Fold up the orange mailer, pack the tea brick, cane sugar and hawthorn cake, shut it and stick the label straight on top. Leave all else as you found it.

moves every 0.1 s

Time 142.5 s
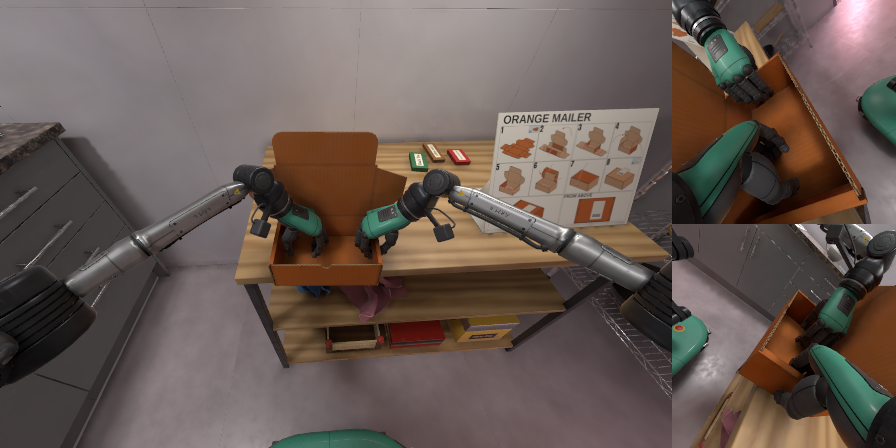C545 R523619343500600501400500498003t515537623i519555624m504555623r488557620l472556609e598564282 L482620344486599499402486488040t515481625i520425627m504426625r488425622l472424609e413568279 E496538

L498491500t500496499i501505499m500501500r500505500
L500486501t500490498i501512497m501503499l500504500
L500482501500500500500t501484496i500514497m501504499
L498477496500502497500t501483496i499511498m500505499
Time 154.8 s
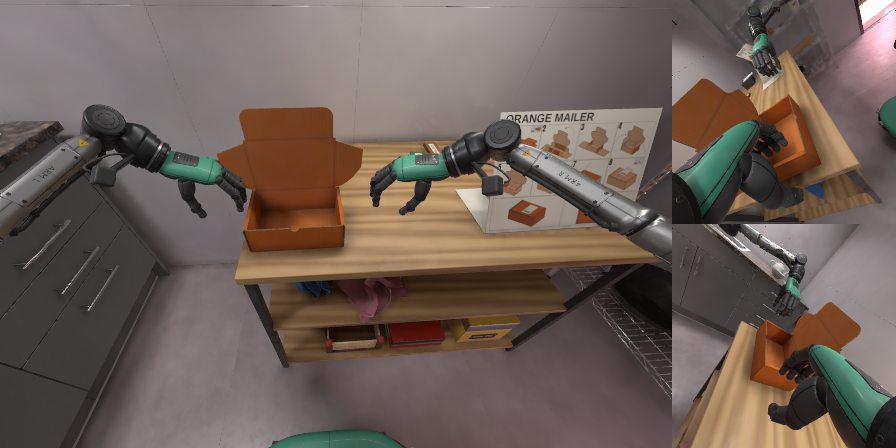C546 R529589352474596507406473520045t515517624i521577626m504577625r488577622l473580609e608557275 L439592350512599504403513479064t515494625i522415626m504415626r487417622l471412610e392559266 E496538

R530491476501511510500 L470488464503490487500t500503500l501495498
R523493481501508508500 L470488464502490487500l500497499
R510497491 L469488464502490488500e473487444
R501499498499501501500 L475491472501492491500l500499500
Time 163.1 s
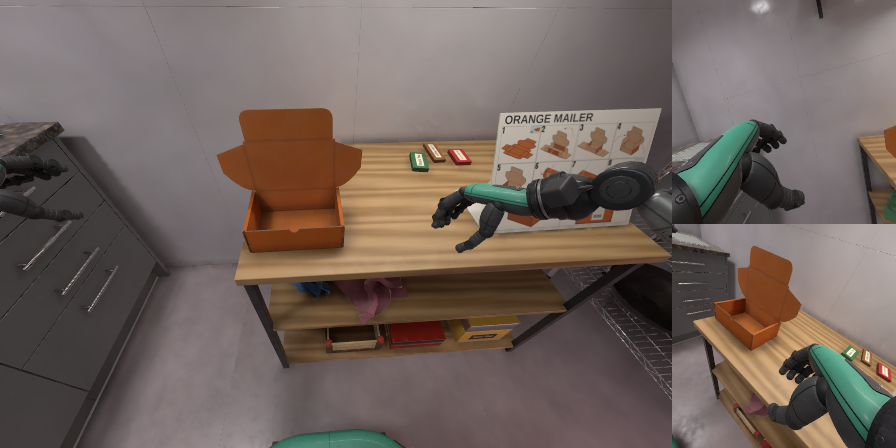C545 R553586329466594492456491589045t515517624i521577626m504577625r488577622l473580609e621562240 L380571332518573566547552429074t515497625i521409626m504408625r487408622l472407608e391580204 E496538

L477533450479505511500e515508478
L481530449480510516500e514504478
L484527447480513516500e513502479
L488522446482516515500e513501479
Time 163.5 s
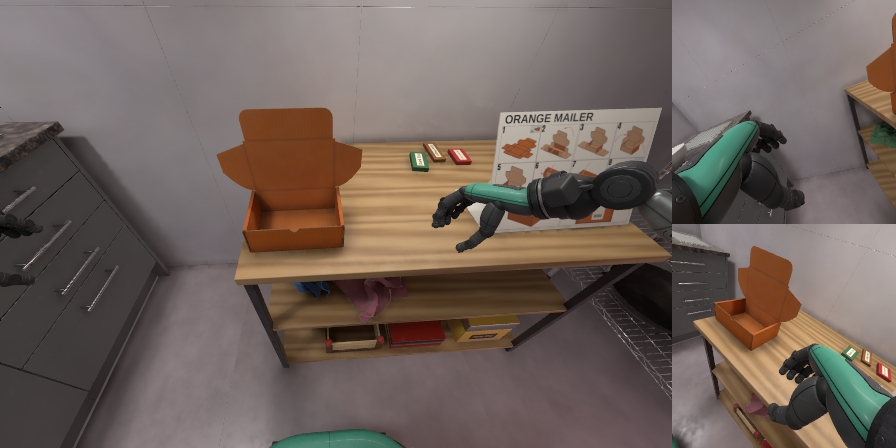C545 R553586329466594492456491589045t515517624i521577626m504577625r488577622l473580609e621562240 L371585308509591540529536411074t515497625i521409626m504408625r487408622l472407608e398582195 E496538

L492519446484518514500e513500479
L494515447486519513500e512498480
L496511449488519511500e511497481
L498508451490519510500e511497482
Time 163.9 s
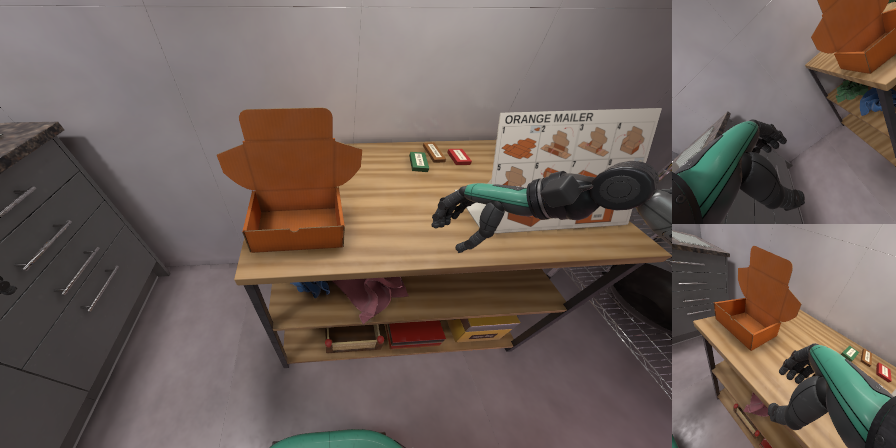C545 R553586329466594492456491589045t515517624i521577626m504577625r488577622l473580609e621562240 L369592284499598519498519402074t515497625i521409626m504408625r487408622l472407608e404582186 E496538

L500505455491519509500e510496484
L501502458493518508500e509495486
L501501462494517507500e509495487
L501500467495516506500e507496489
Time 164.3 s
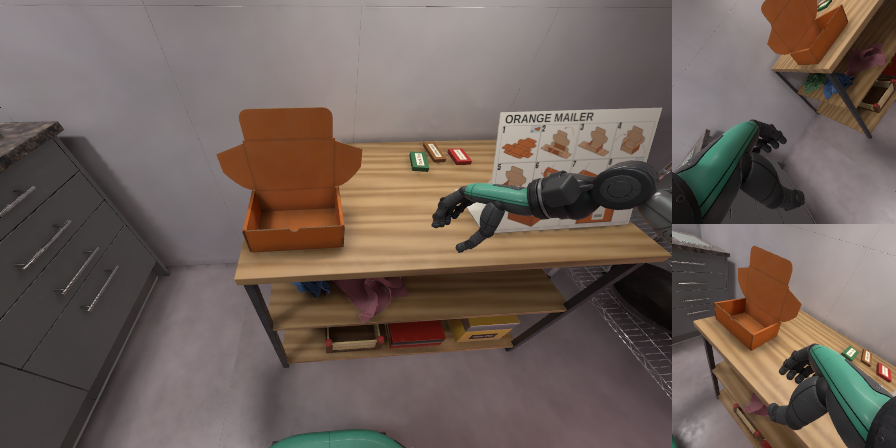C545 R553586329466594492456491589045t515517624i521577626m504577625r488577622l473580609e621562240 L369593265491599511471508405074t515497625i521409626m504408625r487408622l472407608e409581179 E496538

L502499472496514505500
L502499476497512504500
L502499481498510503500
L501499486499507503500
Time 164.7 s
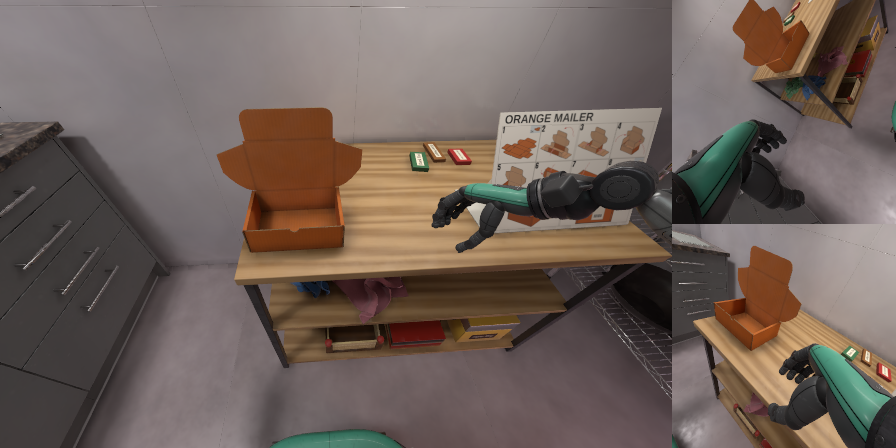C545 R553586329466594492456491589045t515517624i521577626m504577625r488577622l473580609e621562240 L370593255486599509453502412074t515497625i521409626m504408625r487408622l472407608e412579176 E496538

L500499490499505502500
L500499495
hold
L500500500
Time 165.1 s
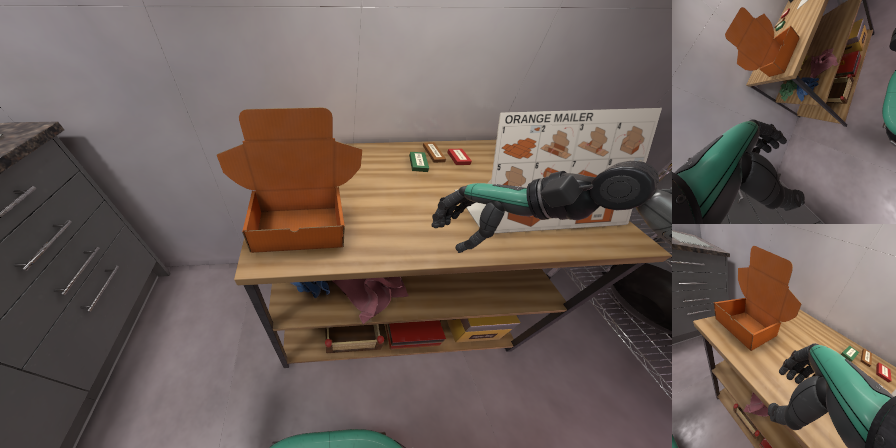C545 R553586329466594492456491589045t515517624i521577626m504577625r488577622l473580609e621562240 L370592252485598509449500414074t515497625i521409626m504408625r487408622l472407608e412579175 E496538

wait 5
L501499501
hold
hold
hold
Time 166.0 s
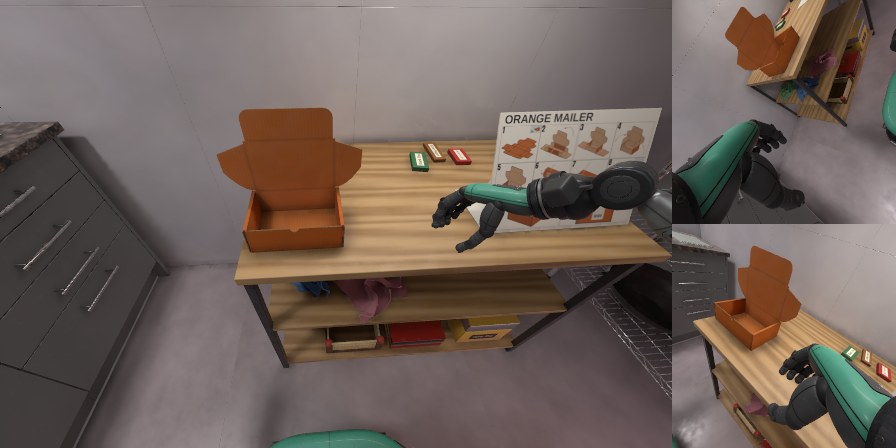C545 R553586329466594492456491589045t515517624i521577626m504577625r488577622l473580609e621562240 L371592252485598509449500414074t515497625i521409626m504408625r487408622l472407608e412579175 E496538

B502498497
B506493489
B512486479
B517479469
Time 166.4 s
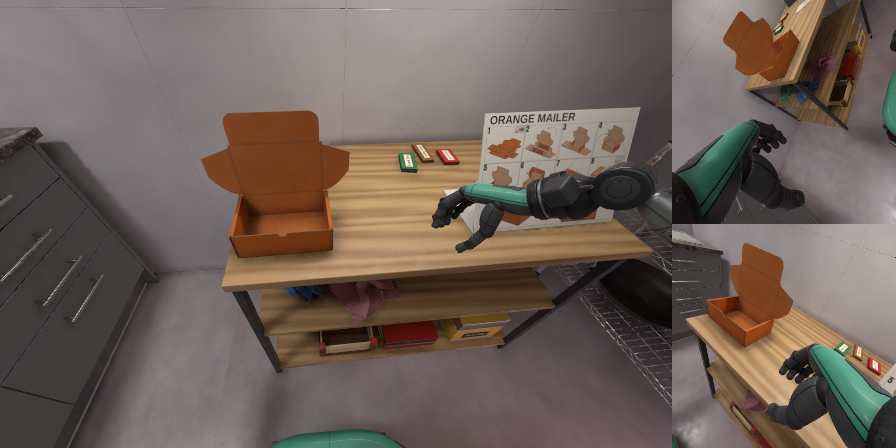C545 R553586329466594493456491589045t515517624i521577626m504577625r488577622l473580609e621562241 L371593253485599509449501414074t515497625i521409626m504408625r487408622l472407608e413579173 E496538

B522473460
B527467451
B531461443
B534456436
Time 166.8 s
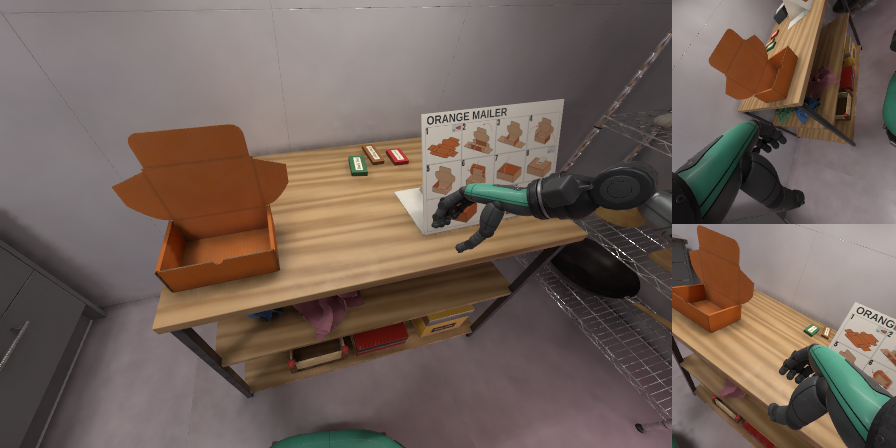C545 R553586329466594492456491589045t515517624i521577626m504577625r488577622l473580609e619562241 L371593252485599509449500414074t515497625i521409626m504408625r487408622l472407608e412579171 E496538

B537451431
B539448426
B540445422
B542443419
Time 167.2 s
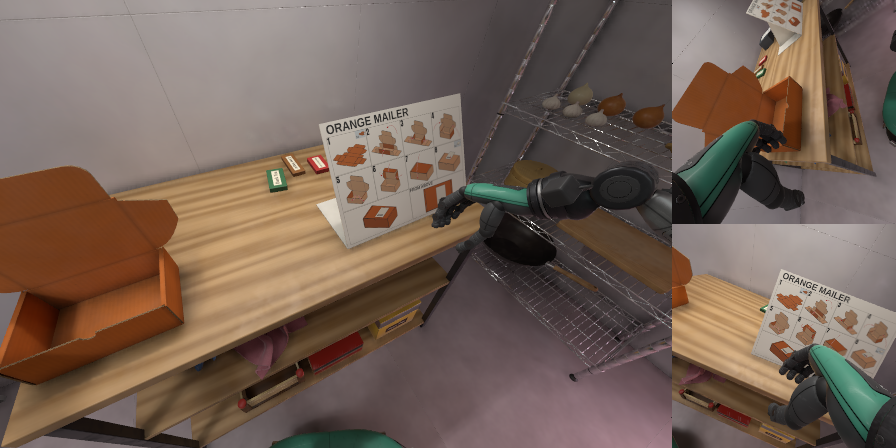C546 R553586329466594492456491589045t515517624i521577626m504577625r488577622l473580609e618562241 L371592252485599509449500414074t515497625i521409626m504408625r487408622l472407608e411579169 E496538

B543443418
B542444418
B541444420
B540446424
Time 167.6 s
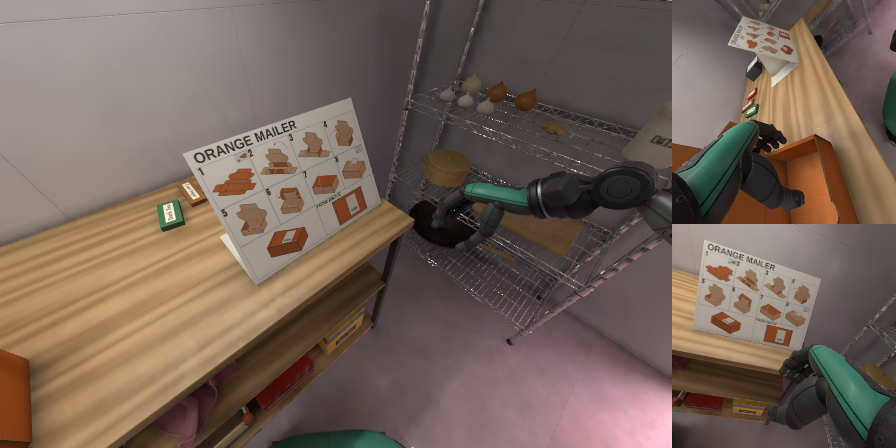C546 R553586329466594492456491589045t515517624i521577626m504577625r488577622l473580609e622562240 L371592252485599509449500414074t515497625i521409626m504408625r487408622l472407608e413579174 E496538

B538450428
B535454433
R499499499500500500500 B532458439
B528463447
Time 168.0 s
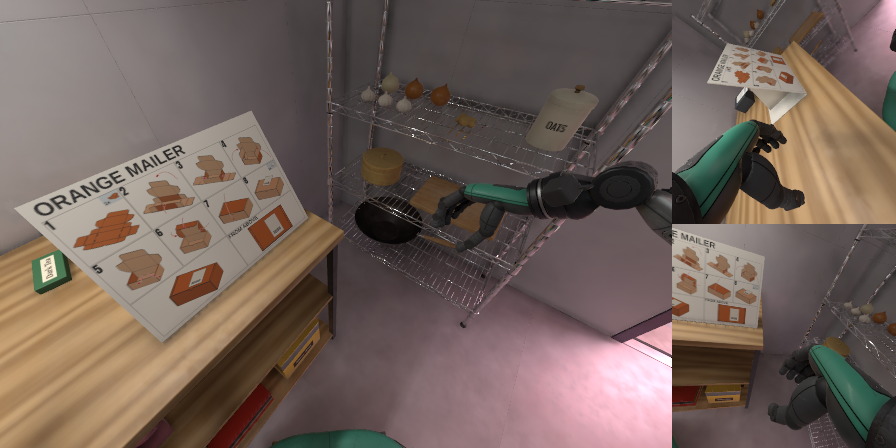C546 R553586329466594492456491589045t515517624i521577626m504577625r488577622l473580609e619562240 L371592252485599509449500414074t515497625i521409626m504408625r487408622l472407608e411579171 E496538

R499498498 B524470455
L499500498 B520476464
B515483474
B509489485
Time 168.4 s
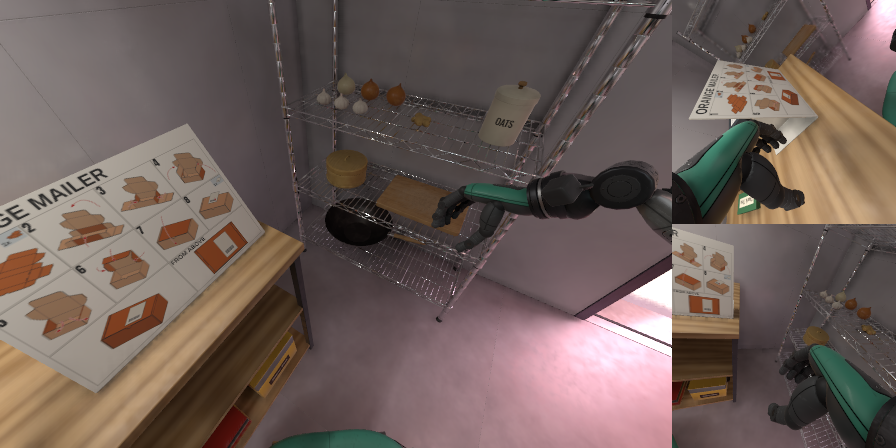C546 R553586329466594492456491589045t515517624i521577626m504577625r488577622l473580609e621562240 L370592252485598508449500414074t515497625i521409626m504408625r487408622l472407608e412579174 E496538

B503496494
hold
hold
hold
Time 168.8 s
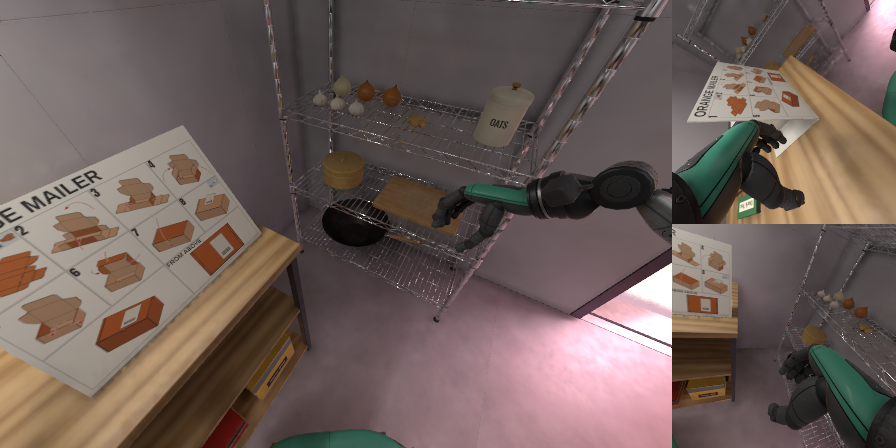C545 R553586329466594492456491589045t515517624i521577626m504577625r488577622l473580609e622562241 L371592252485598509449500414074t515497625i521409626m504408625r487408622l472407608e413579175 E496538

hold
hold
hold
hold
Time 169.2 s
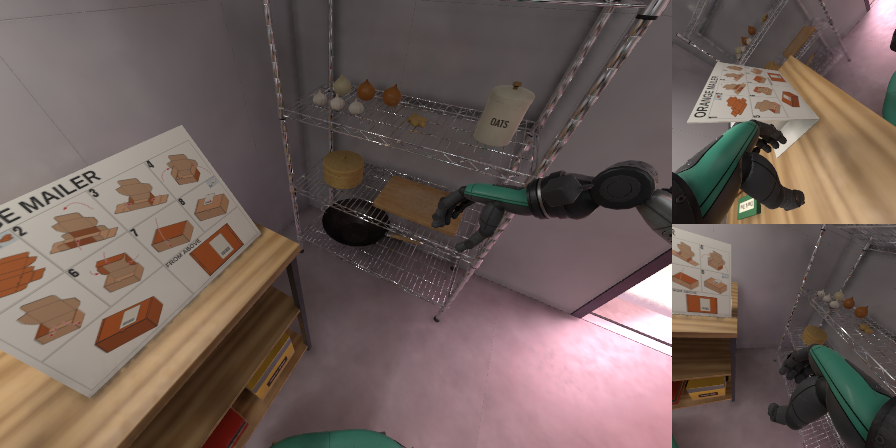C545 R553586329466594492456491589045t515517624i521577626m504577625r488577622l473580609e621562240 L371592252485598509449500414074t515497625i521409626m504408625r487408622l472407608e412579175 E496538

E502500
E516499
E542499
E574498
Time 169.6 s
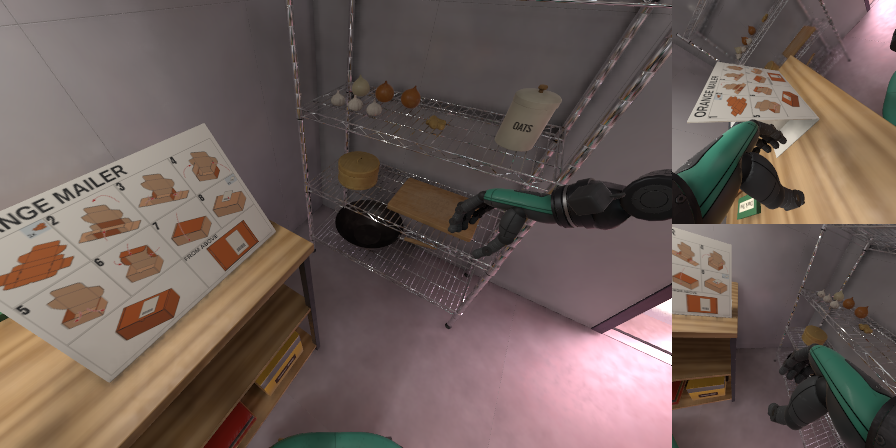C545 R562586324465594495464491593045t515517624i521577626m504577625r488577622l473580609e622562228 L373592264486598510441500419074t515497625i521409626m504408625r487408622l472407608e408579183 E502538

E605497
E631497
E649496
E657496
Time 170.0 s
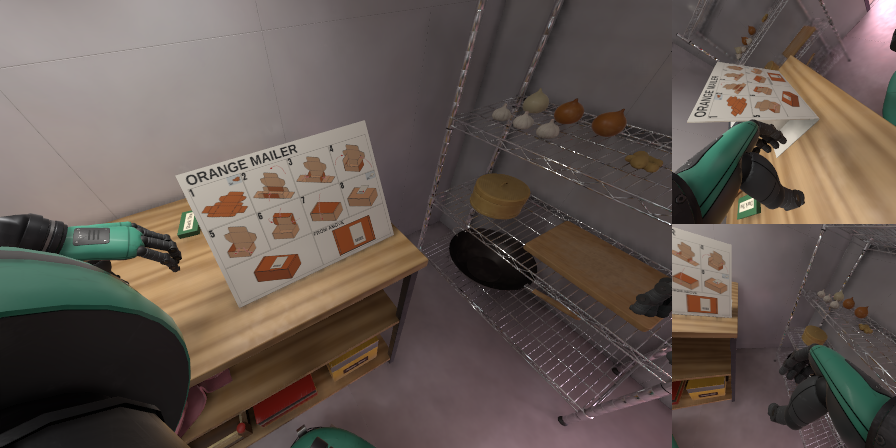C543 R603587276468594514519491598045t515517624i521577626m504577625r488577622l473580609e604563164 L411593325494598516408500462074t515497625i521409626m504408625r487408622l472407608e398580238 E534537

E654496
E642497
E620497
E591498
